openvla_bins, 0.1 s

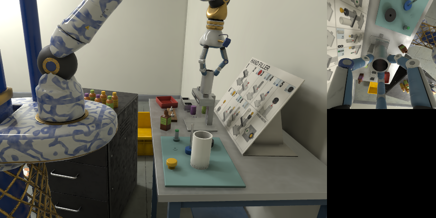R 165 -140 956, -9 94 34, -98 -14 13, 37, tips 0 -29 146, 21 12 145, -24 12 146. Base. Camera 1234, 5 -94 -35

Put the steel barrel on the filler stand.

128 130 129 128 128 128 39 127 128 128 129 128 129 128 128 128 128 128 128
